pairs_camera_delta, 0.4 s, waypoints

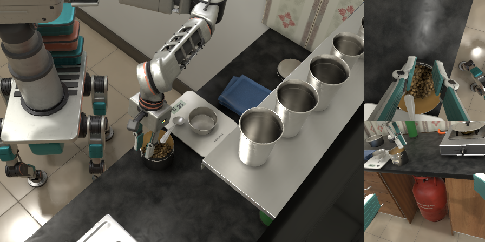R -615 -21 1142, 90 42 12, -30 79 -53, 144. L -107 76 1212, -16 69 71, -77 -54 35, 29. Camera 1990, 1 -56 -83

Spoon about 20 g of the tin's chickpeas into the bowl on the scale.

R: position x=+0 y=+0 z=+0 grip=+1 | L: position x=+54 y=-43 z=+26 rotation rx=+3.5 ry=-8.5 rz=-16.0 grip=+3
